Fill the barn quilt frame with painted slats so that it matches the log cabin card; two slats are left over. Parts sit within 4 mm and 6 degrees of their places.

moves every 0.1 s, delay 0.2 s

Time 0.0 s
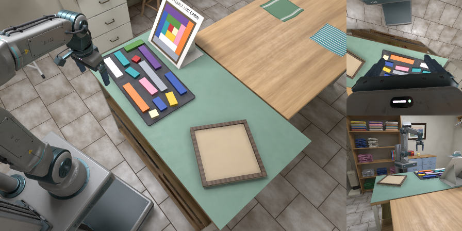C559 R432668390500600500416500554110e404587310

hold
B505500494
B518500479
B534499459
B546498445
R503501501 B548497443
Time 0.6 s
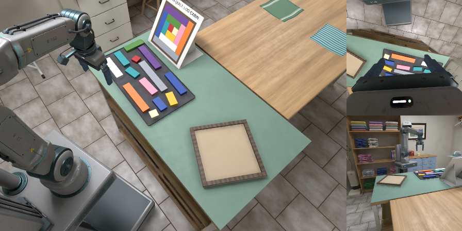C559 R440668393500600500419500558110e409587315

B540498454
B525499472
hold
R497499499
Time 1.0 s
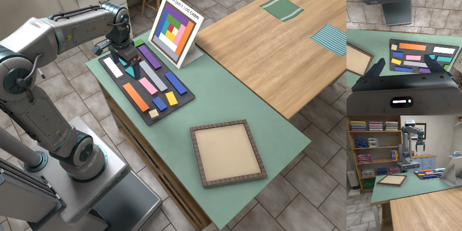C559 R464669400499600499428500569110e421587326

hold
hold
hold
hold
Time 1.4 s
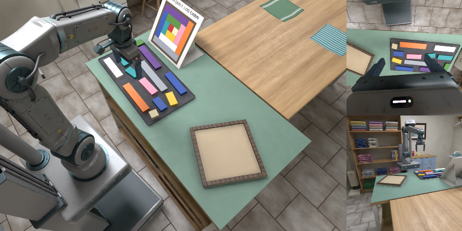C559 R463668400500600500427500569110e421587327

R498508513500503500460
R497517528500508500460
R495523539500513500460
R494525540500517500468
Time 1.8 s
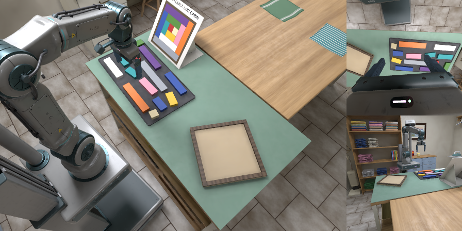C559 R462672405500600499431500572080e423587332

R494525540501519500500
R495526541501520500500
R495526541501520500500
R495526540501520500500
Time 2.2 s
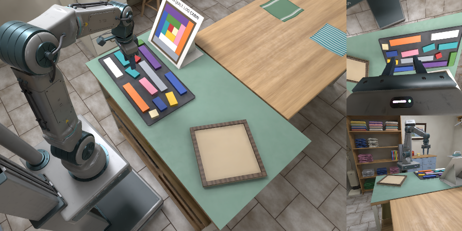C559 R460682422500600499452500588048e428590348

R495526540500520500500
R495527540500520500500
R495528539501520500500
R495528539501520500500
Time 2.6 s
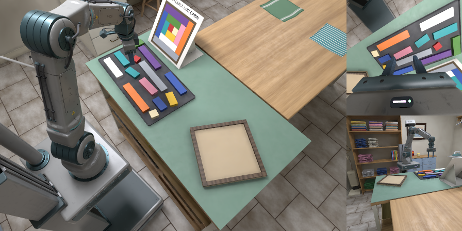C559 R458693439500600499480501598048e432596365

R494528538501520500500
R494529539501520500500
R495529538501520500500
R496530537500520500500
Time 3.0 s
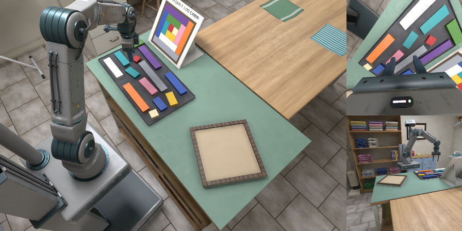C559 R456705455500600500509500600048e432605382

R496531536500520500500
R495531536501519499500
R496531536501520499500
R495531535501519500500
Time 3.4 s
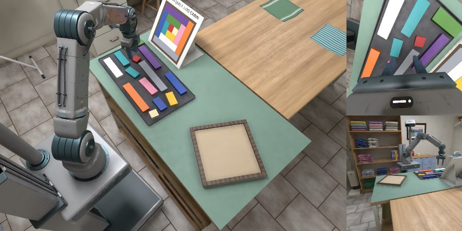C559 R454716469500600499534501594048e432615394

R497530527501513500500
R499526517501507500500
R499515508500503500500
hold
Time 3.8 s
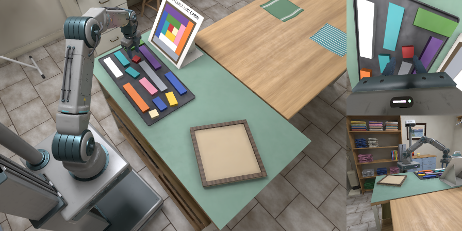C559 R453730482500600500555500584048e430631408

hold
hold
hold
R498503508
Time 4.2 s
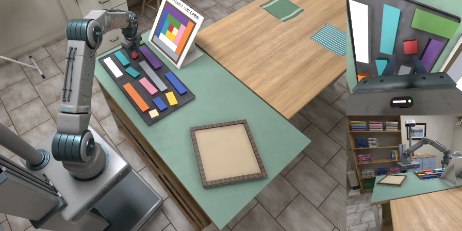C559 R453732483500600499556500583048e430633408

R495506516501499500500
R494511519501498500500
R495512516
R497514510500499500500
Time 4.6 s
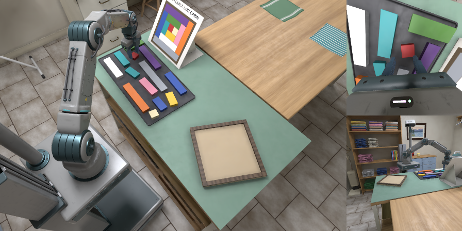C559 R451734488500600500555500584048e430638411

R499515504
R500510500
hold
R500500500
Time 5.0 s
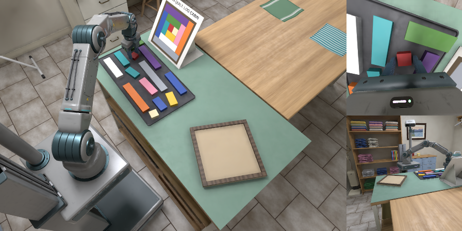C559 R450739491500600500554500584048e430643414

R500500500500500500487
hold
hold
hold
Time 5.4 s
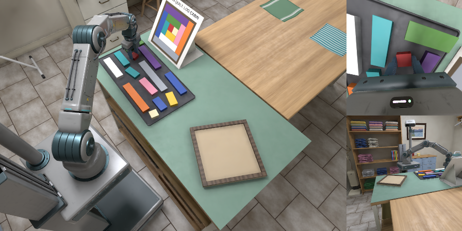C559 R450739491500600500554500584039e430643414

R501500500500500500496
hold
R500500500
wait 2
R500492500
R500483500
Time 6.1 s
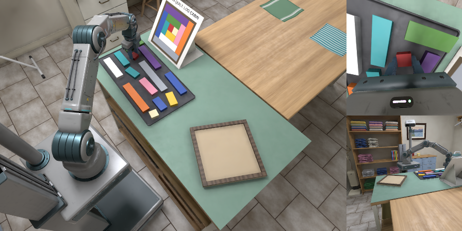C559 R450739491500600500554500584039e430643414

R501474499
R502472497
R507477492
R511485488
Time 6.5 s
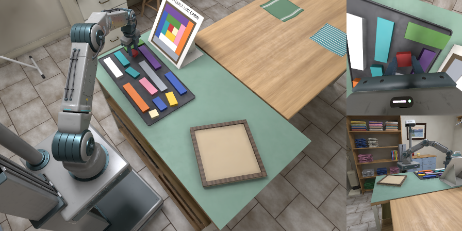C559 R451732491500600500554500584039e430640413

R509493490
hold
hold
hold
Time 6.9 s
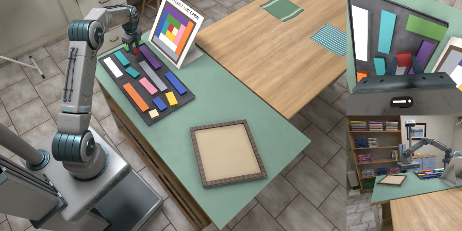C559 R454727487500600500554500584039e431634409

R510497488
R521496475500502500500
R532494463500505500500
R537494458500507500500
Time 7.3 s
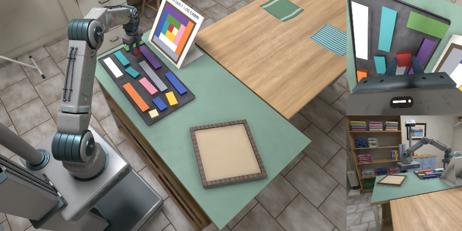C559 R457726482500600500555500584039e432630406

R538494456500508500500
R538494455500509500500
R538495455499509500500
R538495456499509500500
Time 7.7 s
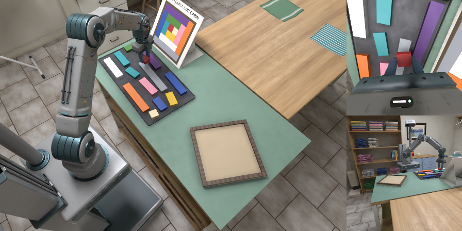C559 R473724464500600500564499577039e438620397

R537495456500508500500
R537495456500508500500
R537495455499509500500
R538496456499509500500
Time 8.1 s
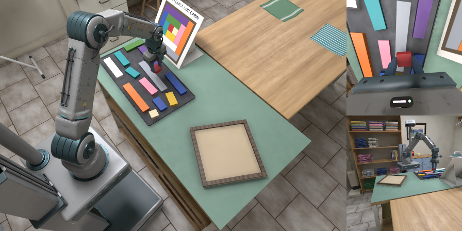C559 R488722445500600500573500569039e444613388

R538497456500509500500
R538496455500509500500
R538496455500509500500
R538497455499508500500
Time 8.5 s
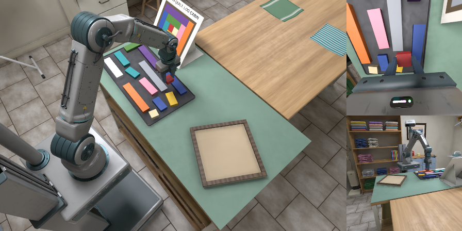C559 R504720427500600500581500558039e450609381

R538497456499509500500
R538498456500509500500
R538498455500509500500
R538498455500509500500
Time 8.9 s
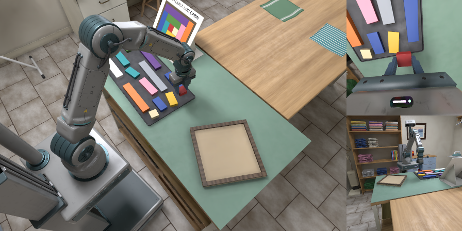C559 R520719408500600500588500548039e458608375

R537498456500508499500
R538498455500508499500
R538498455500509500500
R538499455500509500500
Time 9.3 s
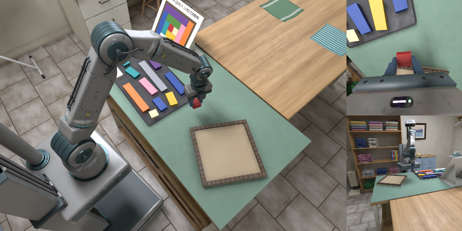C559 R535718389500600500593500536039e466610369

R537500456499509500500
R537499456499509499500
R537500456500508500500
R536500457500507500500
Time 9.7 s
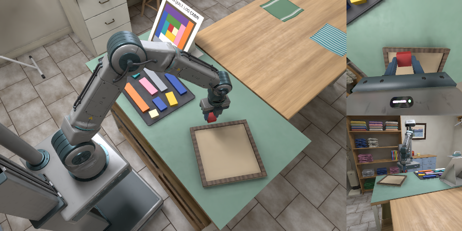C559 R551718371500600499597500524039e476614363

R530500464
R522500474500502499500
R512500486
hold
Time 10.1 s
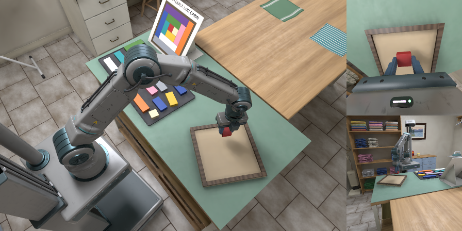C559 R563718356500600499599500517039e485619357

hold
hold
R505505494
R511512488500500501500
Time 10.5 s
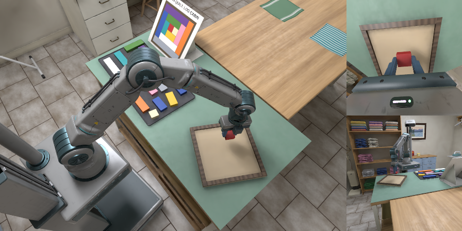C559 R564718355501600499599500517039e486620357

R511520487
R508525492501500500500
R503525497
R501523499
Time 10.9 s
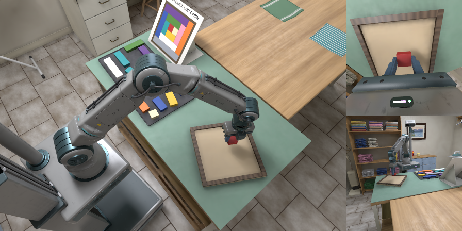C559 R568725350499600500599501517039e491625355

R500519500500500500500
R500517500
R500514500
R500511500
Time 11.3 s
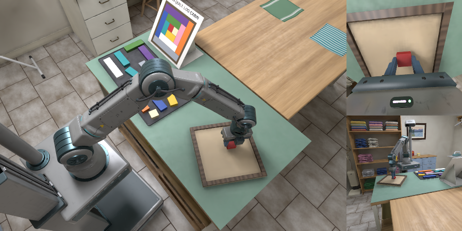C559 R569734350500600500599500517039e494629355

R500507500
R500504500500500500514
R500501500500500500505
hold
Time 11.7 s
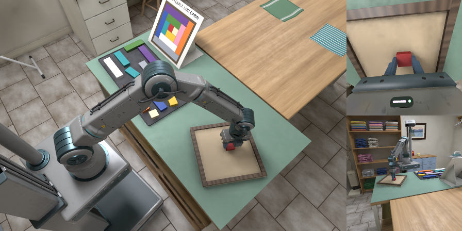C559 R569737350500600500599500517044e495631356

hold
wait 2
R499487500
R496475501
R483470508500499500500
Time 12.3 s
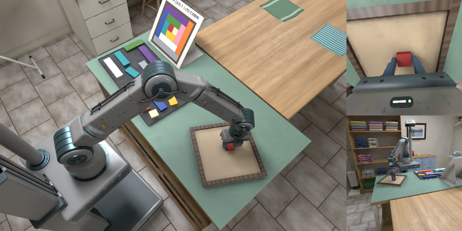C559 R569737350499600500599501517044e495630355

R469474515500497500505
R457482523500496500500
R452490525500495500497
R450495525500495501500
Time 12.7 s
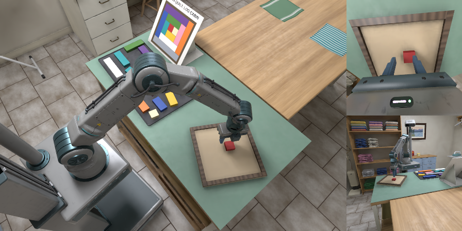C559 R560726354500600500598500519049e484618358

R450496525499495501500
R449497524499495500500
R449499525500495500500
R450500525500495500500
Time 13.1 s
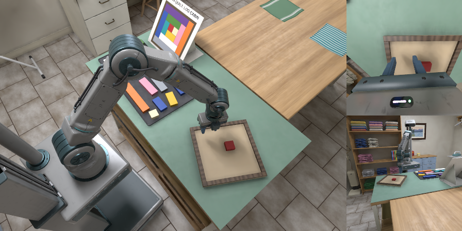C559 R539724365500600500596500526046e470608361

R450501525500495501500
R450503525500495501500
R450504525500495500500
R450505525500495500500
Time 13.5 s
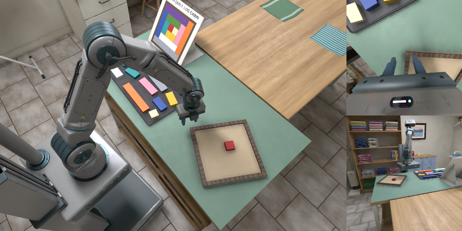C559 R518724375500600500594500533046e457602362

R449506525500495501500
R450507525500495501500
R453509523500495500500
R463512518
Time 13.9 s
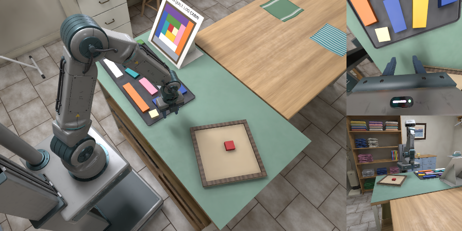C559 R497726386500600500592500540046e446598364

R476515512
R489511506
hold
hold
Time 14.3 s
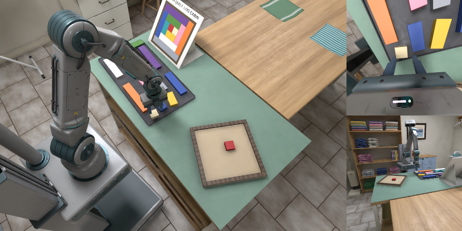C559 R483731392500600499590500543046e443599368

hold
R499506499501499501500
R498513498
R498515498
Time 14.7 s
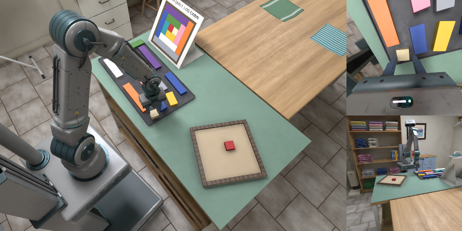C559 R483732393500600500590500543046e444599368

R499513499
R500508500501499500500
R500505500
R500502500500500500500
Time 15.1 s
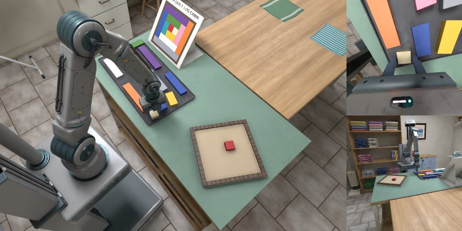C559 R482738392499600500590500544046e447602370

hold
hold
R501499500500500500489
hold
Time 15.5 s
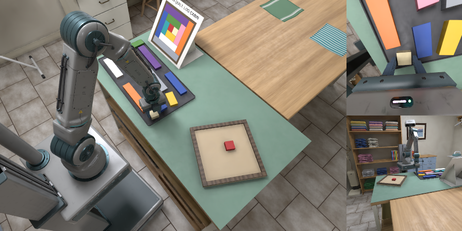C559 R482738392499600500589500545046e447602371

R500500500
hold
hold
hold
R500492500
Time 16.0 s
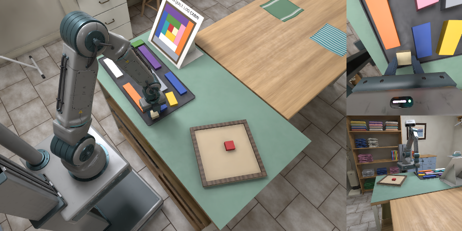C559 R482738392499600500589500545039e447602371

R500483500e492491487
R500475499
R503473498
R509477495
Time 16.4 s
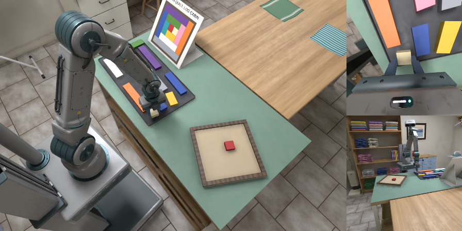C559 R482732392499600501589500545039e444599366

R514485492
R511493493
hold
hold
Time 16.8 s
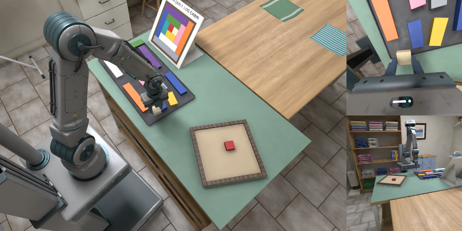C559 R486725389499600501589501545039e443596361

hold
R513497492500501500500
R527494484500502500500
R539492477500503500500
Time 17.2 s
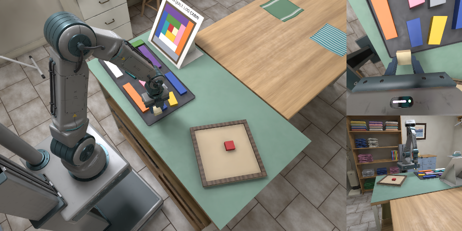C559 R488725388499600500590500544039e443596361

R544491473500505500500
R547491471500506500500
R547492471500505500500
R547493471499505499500
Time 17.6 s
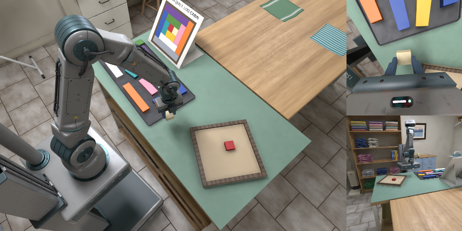C559 R505721378499600501592501538039e450598358

R547494471499506499500
R547494472500506500500
R547495472500505500500
R547496471500505500500
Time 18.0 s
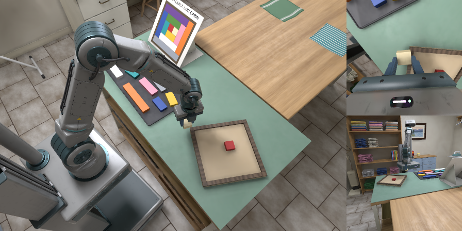C559 R525718366499600500595501531039e461602357

R546496471500505499500
R547497471500506499500
R547497471500505499500
R546499472500505500500
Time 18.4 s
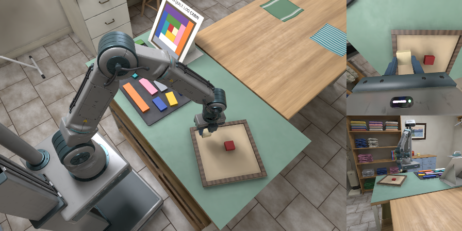C559 R545717354499600500597501523039e473608355

R544499473500505500500
R537500478
R527500484500502499500
R514500491
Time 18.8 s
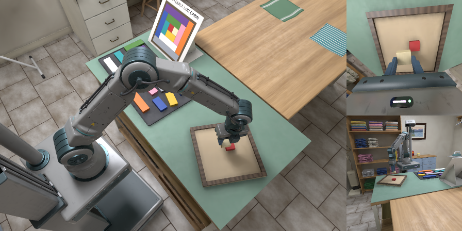C559 R561716344499600500598501517039e483615353

R505500498
hold
hold
R506506498
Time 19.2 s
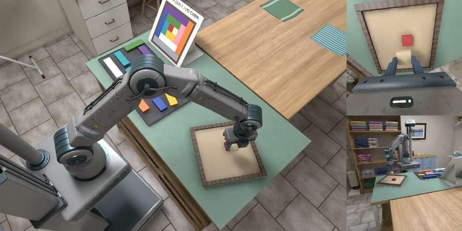C559 R566716341500600500599500516039e488620350

R511513496
R511522496
R507525498
R503524499
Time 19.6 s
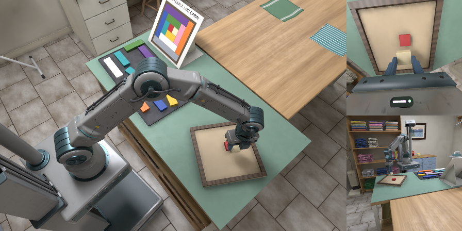C559 R570721340499600500599501516039e492624350

R501521499
R500516499
R500512500
R500508502
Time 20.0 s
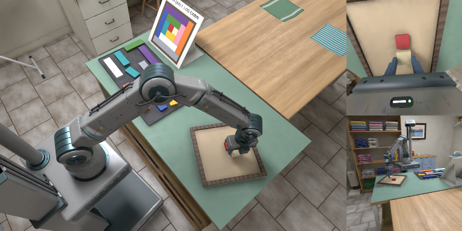C559 R571730339500600500599500516039e495629350

R500506504
R499508504
R499509502
R499508500
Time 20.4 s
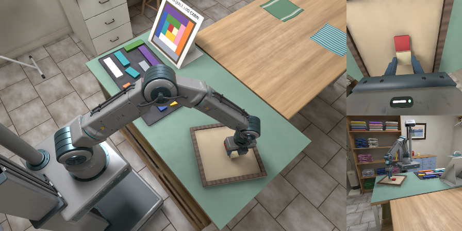C559 R571734340500600500599500516039e496630351

R500504499500500500514
R500501500500500500505
hold
hold
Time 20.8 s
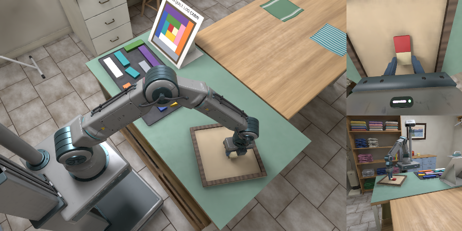C559 R570736340500600500599500516047e497631351

hold
hold
R500486500
R497474503
R485472516500499500500
